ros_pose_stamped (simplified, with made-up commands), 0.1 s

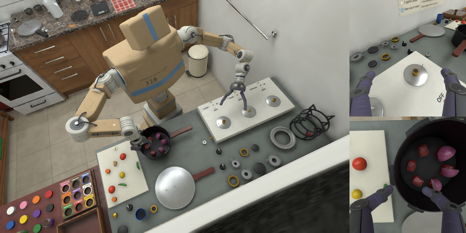R 314 -322 928, 0 1 -100, 31 95 1, 57, tips 0 -37 146, 0 37 147. L 472 271 985, 49 -69 -53, -82 -57 0, 126, tips 0 75 146, 0 -74 147. Base. Camera 757 -307 1970, -41 22 -88, 61 79 -8
right_pose: {position: {x: 0.3135, y: -0.3218, z: 0.9282}, orientation: {x: 0.159, y: 0.987, z: 0.003, w: 0.001}}
right_gripper: {position: 0.0569}
right_thumb: {thumb_x: 0.0000, thumb_y: -0.0369, thumb_z: 0.1460}
right_index: {index_x: 0.0000, index_y: 0.0366, index_z: 0.1465}
left_pose: {position: {x: 0.4724, y: 0.2715, z: 0.9846}, orientation: {x: 0.777, y: -0.402, z: 0.430, w: 0.225}}
left_gripper: {position: 0.1261}
left_thumb: {thumb_x: 0.0000, thumb_y: 0.0745, thumb_z: 0.1460}
left_index: {index_x: 0.0000, index_y: -0.0740, index_z: 0.1466}
base: {forward: 0.0000, left: 0.0000, turn_left: 0.000}

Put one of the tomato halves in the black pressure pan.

right_pose: {position: {x: 0.2845, y: -0.3678, z: 0.9283}, orientation: {x: 0.243, y: 0.970, z: 0.002, w: 0.001}}
right_gripper: {position: 0.0572}
right_thumb: {thumb_x: 0.0000, thumb_y: -0.0365, thumb_z: 0.1459}
right_index: {index_x: 0.0000, index_y: 0.0372, index_z: 0.1465}
left_pose: {position: {x: 0.4724, y: 0.2711, z: 0.9849}, orientation: {x: 0.777, y: -0.402, z: 0.429, w: 0.225}}
left_index: {index_x: 0.0000, index_y: -0.0741, index_z: 0.1465}
